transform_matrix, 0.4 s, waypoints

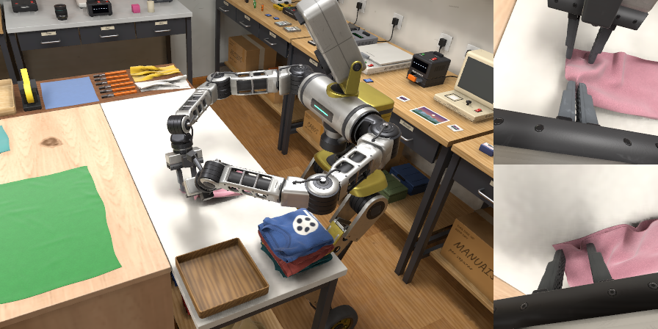R 537 -87 876, 0 35 -94, -100 1 0, 33. L 540 -8 914, -1 -63 -77, -100 1 0, 4. Base. Camera 905 961 1767, -39 -71 -58, -89 45 5
right matrix: -0.008 -1.000 -0.002 0.537 -0.938 0.007 0.347 -0.087 -0.347 0.005 -0.938 0.876; gripper: 0.033
left matrix: -0.011 -1.000 -0.008 0.540 -0.773 0.014 -0.634 -0.008 0.634 -0.001 -0.773 0.914; gripper: 0.004
base: 0.000 0.000 0.000

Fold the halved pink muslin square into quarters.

right matrix: -0.006 -1.000 0.001 0.539 -0.971 0.006 0.239 -0.087 -0.239 0.000 -0.971 0.865; gripper: 0.036
left matrix: -0.007 -1.000 -0.012 0.543 -0.722 0.014 -0.691 -0.010 0.691 0.004 -0.723 0.919; gripper: 0.006
